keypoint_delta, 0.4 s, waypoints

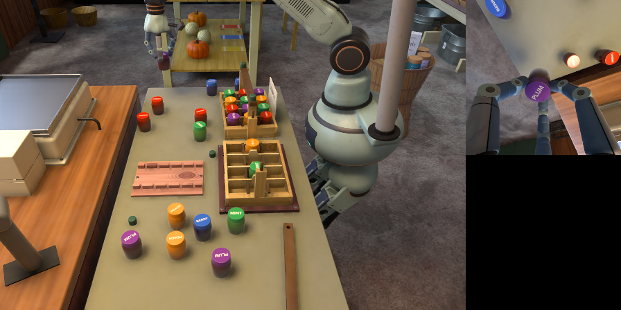R -254 530 1235, -1 100 -1, -76 -1 -65, 34, tips 0 -36 147, 16 10 148, -18 10 148. Base. Camera 715, 1 63 78, 100 -1 0

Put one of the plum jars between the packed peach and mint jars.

R559483426476500501526500500t500505499i490497496m510496496
